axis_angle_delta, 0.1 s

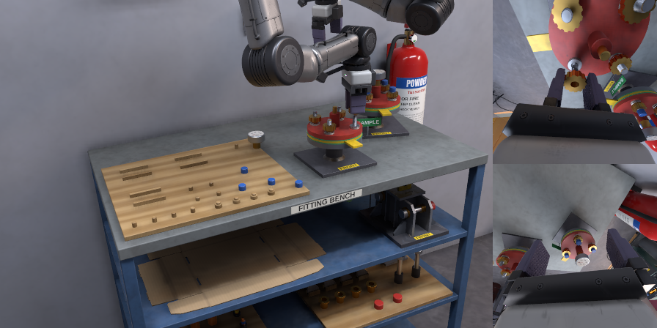R 417 -243 292, 10 -13 -99, 43 -89 16, 94. L 99 -114 166, 0 0 -100, 93 -36 0, 32. Base. Camera -942 685 609, 83 -37 -42, -44 -90 -6

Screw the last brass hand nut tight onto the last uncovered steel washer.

right position: 0.0 0.0 0.0
left position: 0.0 0.0 -0.2; gripper: 2.0
base: 0.0 0.0 0.0
